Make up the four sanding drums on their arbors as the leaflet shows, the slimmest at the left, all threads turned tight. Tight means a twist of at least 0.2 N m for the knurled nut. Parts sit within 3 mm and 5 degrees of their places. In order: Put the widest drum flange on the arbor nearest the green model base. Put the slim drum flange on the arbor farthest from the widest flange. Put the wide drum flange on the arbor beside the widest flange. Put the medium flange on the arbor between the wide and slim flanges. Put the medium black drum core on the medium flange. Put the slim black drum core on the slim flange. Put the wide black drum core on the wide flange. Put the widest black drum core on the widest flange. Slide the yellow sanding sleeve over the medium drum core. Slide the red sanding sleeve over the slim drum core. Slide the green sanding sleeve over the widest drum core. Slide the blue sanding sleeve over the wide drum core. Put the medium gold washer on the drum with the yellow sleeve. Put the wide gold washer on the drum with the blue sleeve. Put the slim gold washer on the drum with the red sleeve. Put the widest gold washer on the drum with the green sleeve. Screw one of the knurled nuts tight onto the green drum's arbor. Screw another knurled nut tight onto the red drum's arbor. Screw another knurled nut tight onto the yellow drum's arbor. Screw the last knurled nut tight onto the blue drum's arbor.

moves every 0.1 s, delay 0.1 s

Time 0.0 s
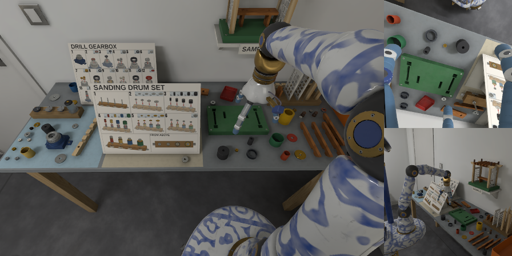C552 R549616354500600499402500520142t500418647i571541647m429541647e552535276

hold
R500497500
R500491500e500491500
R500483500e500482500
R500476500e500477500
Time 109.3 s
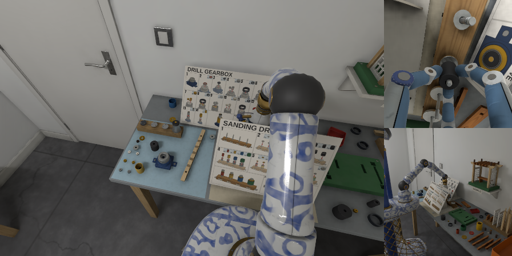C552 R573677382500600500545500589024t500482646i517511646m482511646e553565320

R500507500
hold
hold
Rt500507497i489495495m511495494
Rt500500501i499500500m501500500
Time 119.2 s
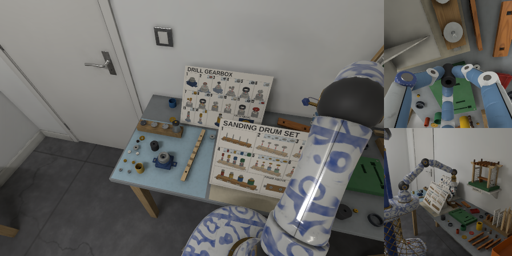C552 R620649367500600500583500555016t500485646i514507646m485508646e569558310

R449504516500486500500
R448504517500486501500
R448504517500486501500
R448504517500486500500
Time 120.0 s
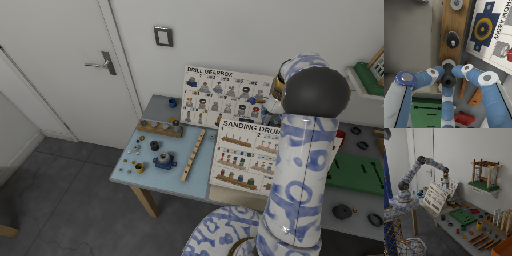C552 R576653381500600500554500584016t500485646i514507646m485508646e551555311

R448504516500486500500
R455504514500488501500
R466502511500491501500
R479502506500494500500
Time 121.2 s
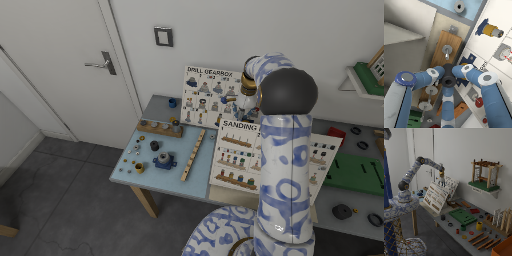C552 R554656387500600500536500593016t500486646i514508646m485509646e544558315

R499521498
R500517499
R500513499
R500511500
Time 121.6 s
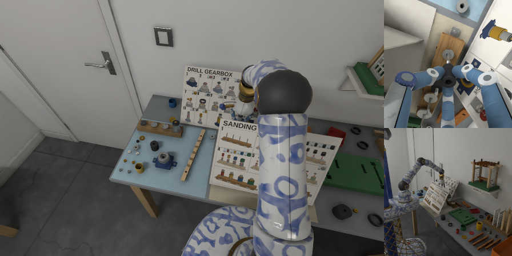C552 R554664387500600500536500593016t500486646i514508646m485509646e544561317

R500516500
R500522500
R500525500501500500500
R500524500
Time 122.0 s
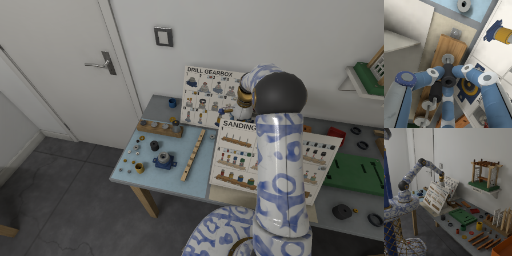C552 R554672387500600500536500593016t500486646i514508646m485509646e544564320

R500518500
R500512500
R500506500i479490487m520489487
hold
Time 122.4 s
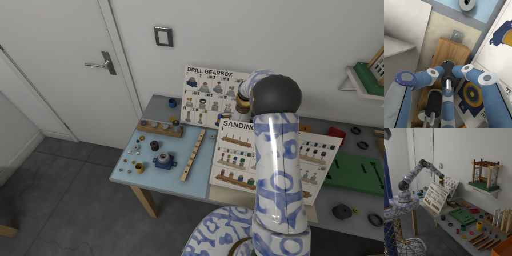C552 R554678387500600500536500593016t500485646i514508646m485508646e544567322

hold
Rt500511495i484492491m516491491
Rt500504499i494497498m506497498
Rt500499500i501500500m500501500
Rt500499500i501501500m499501500
Rt500498499i501501499m499501499
Ri502501500m498501500
R500500500t500494500i505503500m495503500
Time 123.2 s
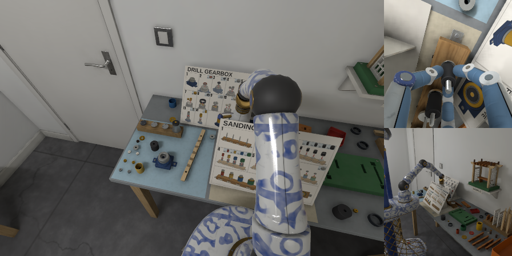C552 R554678387500600501536499593021t500483646i516509646m483510646e544567322

Rt500488500i510506500m490506500
Rt500485501i512507500m488507500
Rm492505500
hold
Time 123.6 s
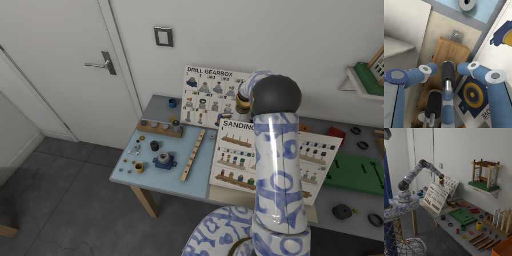C552 R554678387500600500536499593045t500470647i526515647m473515646e544567322

Rt500498500
Ri501501500
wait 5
R500498500
R500491500
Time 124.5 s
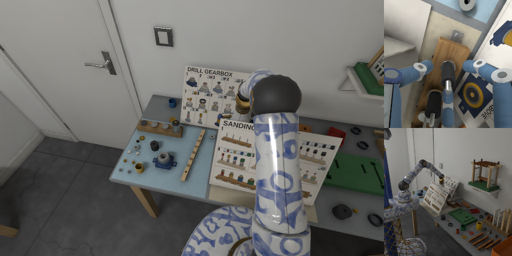C552 R554678387500600500536499593052t500466647i529517647m471517646e544567322

R500481500
R500468500
R499460500500499500500
R492463502500497500500
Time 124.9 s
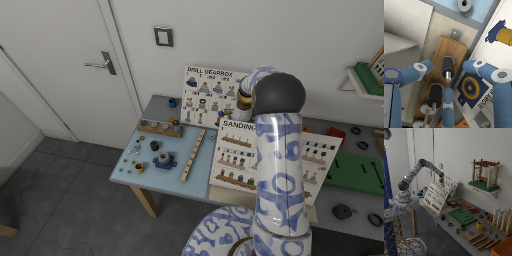C552 R554668387500600501536499593052t500466647i529517647m471517646e544561317

R483472504499496500500
R468484507499496500500
R456495509499495500500
R450503508500494500500
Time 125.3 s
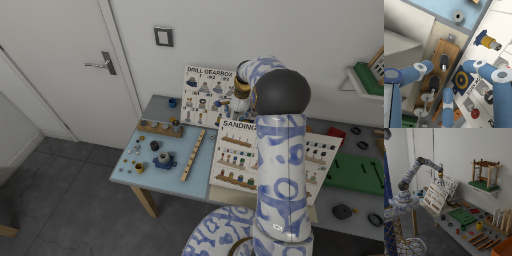C552 R544658389500600500531500595052t500466647i529517647m471517646e539560316

R447506504500493500500
R446507498500493501500
R446506494500494501500
R447506492501494500500
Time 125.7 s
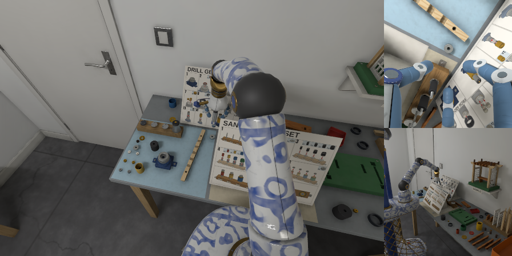C552 R522660389500600500522500598052t500466647i529517647m471517646e530563317

R447506490501493500500
R446507488500493500500
R448506488500494501500
R448506488500494501500
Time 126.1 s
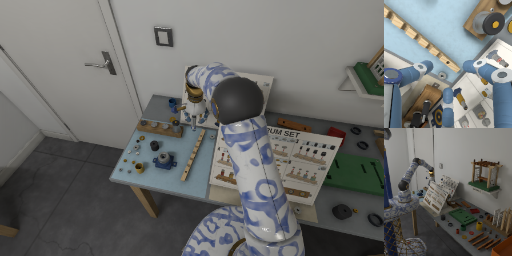C552 R500663385500600500512500599052t500466647i529517647m471517646e520565315

R447506488500493500500e473510496
R447507488500493500500e472512496
R447506488500494501500
R448506488500494501500
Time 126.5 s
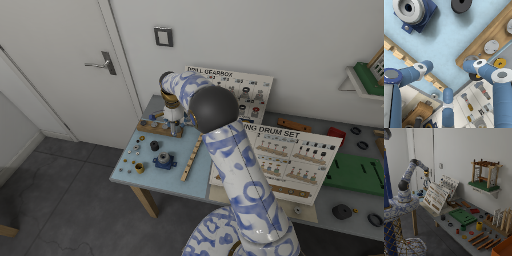C552 R477666380500600500503500600052t500466647i529517647m471517646e509570314

R452506489500494500500
R460505491500495500500
R471503493500496501500
R485501496501498501500
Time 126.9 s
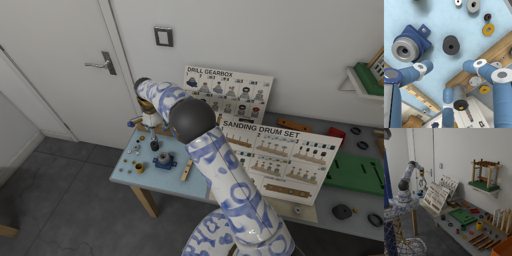C552 R459668375501600500495500600052t500466647i529517647m471517646e501576313

hold
R500500500
hold
R500502500
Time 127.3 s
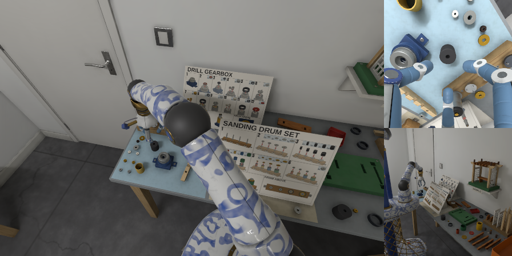C552 R456669375500600500494500600052t500466647i529517647m471517646e500576313

R500510500
R500521500
R499532500
R499537500
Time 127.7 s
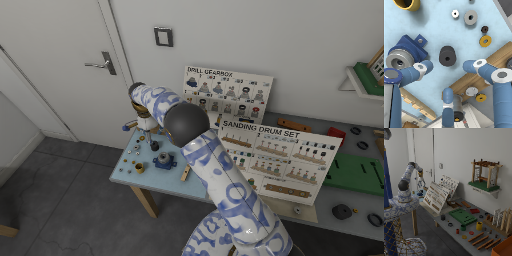C552 R456675375500600500494500600052t500466647i529517647m471517646e499580314

R500533500
R501525500
R500516500500500501500
R500511499
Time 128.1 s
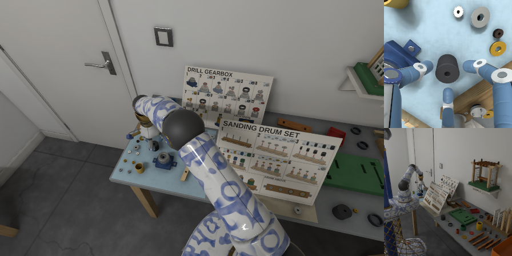C552 R456688375500600500494500600052t500466647i529517647m471517646e498586316

R500506500
R500502500500500500500
hold
hold
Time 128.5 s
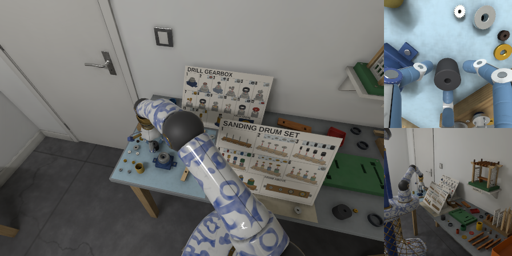C552 R456690375500600500494500600052t500466647i529517647m471517646e497587317

Rt500505500i495497500m504498500
hold
Rt500505500m504498500
Rt500505500i495497500m504498500
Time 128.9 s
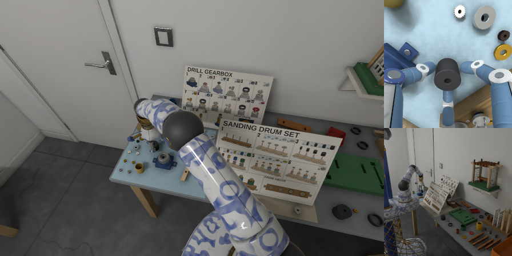C552 R456690375500600500494500600043t500471647i525514647m474515646e497587317

Rt500505500i495497500m504498500
Rt500505500i495497500m504498500
Rt500501500i499500500m504497501
Rt500504499i495497498m503498499
Rt500510496i487492494m511493495
Rt500513495i484490492m514492493
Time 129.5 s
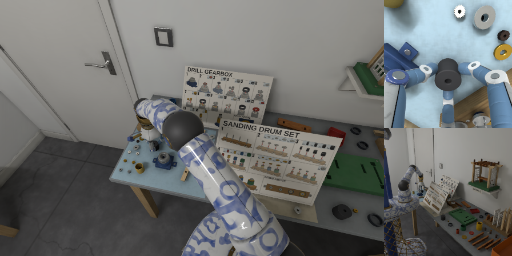C552 R456690375500600500494500600034t500475647i522513647m478513647e497587317

R500494500
R500485500t500512495
R501471500
R501457500
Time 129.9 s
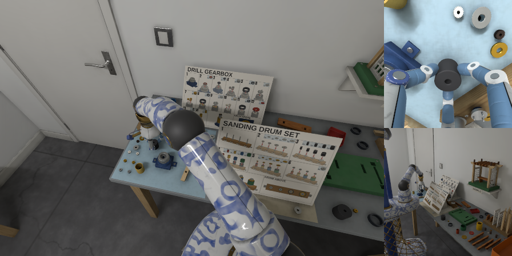C552 R456684375499600500494500600033t500476647i521512646m478513646e498584316

R507449501500502500500t500512495i484490493m514492493
R517450503500504500500t500514494i482489491m516491492
R530456506499505500500t500516493i481488490m518490490
R541464510499505499500i480488489m519489490
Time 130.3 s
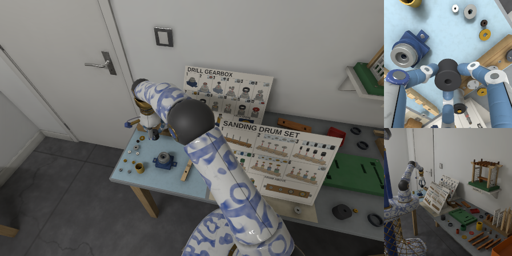C552 R463664376499600500498500600033t500476646i521512646m479513646e504572312

R549474512499505499500
R553483512499505499500
R554488512500505500500t500514494i482489491m516491492
R555490512500505500500t500512495i484491493m514492494
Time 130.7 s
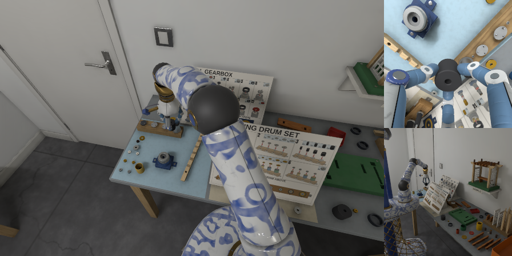C552 R484655381499600500506500600033t500476646i521512646m479513646e515563312

R556491512500505499500t500511495i485491493m513493494
R556491513499505499500
R556491513500505499500
R555491512500505500500
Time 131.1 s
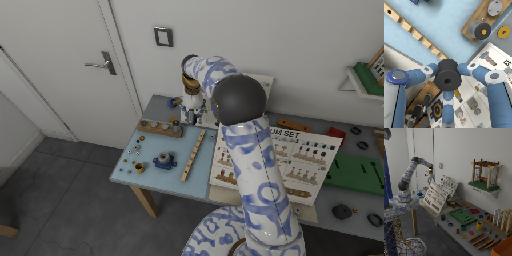C552 R507652387500600500513500599033t500476646i521512647m479513646e526560313

R556491511500506500500
R556491510500506500500
R556493507500505499500
R557494503500505499500
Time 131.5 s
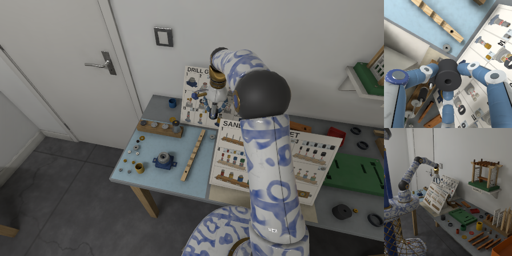C552 R531648391499600500521500598033t500476646i521512647m479513646e536559314

R558497498500505499500
R556499493500505500500
R556500489500505500500
R557501487500505500500
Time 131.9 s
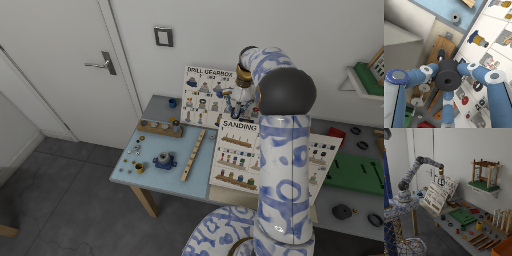C552 R555648389499600500528500596033t500476646i521512647m479513646e545557313

R556502485499505499500e518498496
R555501485499505499500e517499497
R555501485500505499500
R555501485500505500500
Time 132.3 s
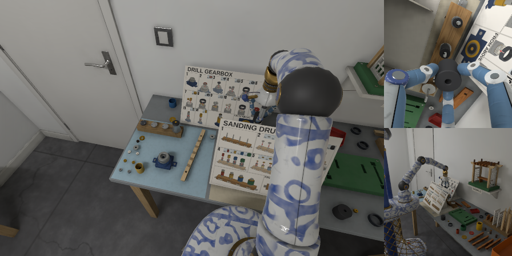C552 R578648383500600500535500594033t500476646i521512647m479513646e554556312

R549502487500505500500
R537501490
R523500494500502499500
R510500497
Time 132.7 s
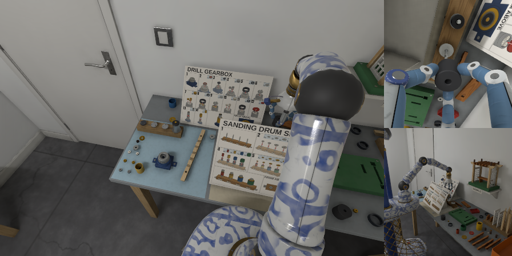C552 R594649379499600500540500592033t500476646i521512647m479513646e561557311

hold
hold
hold
R499511499
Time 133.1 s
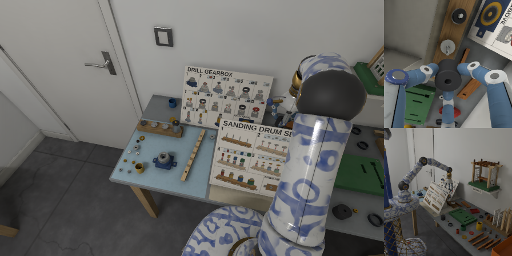C552 R595649379500600500540500592033t500476646i521512647m479513646e561557311

R498523499
R498530500
R499529500t500513495i484489492m515491493
R499522499t500514494i482488490m517490491
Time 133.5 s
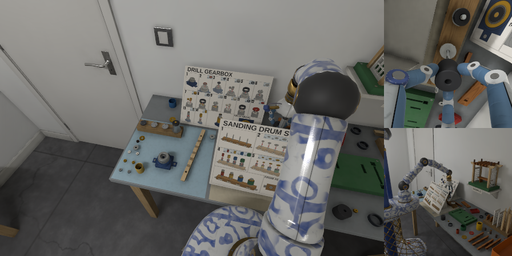C552 R594660379500600500540500592033t500476646i521512646m479513646e562560314

R500514499t500516493i480487489m519489490
R500510500t500514495i483489491m516491492
R500511500t500511496i486491493m513493494
R500516500
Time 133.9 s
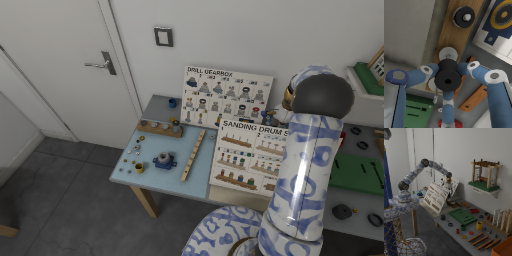C552 R594666379500600500540500592033t500476646i521512646m479512646e562562316

R500521500
R500524500
R500523500t500513495i484491493m514492494
R500518500t500514494i482490491m516491492
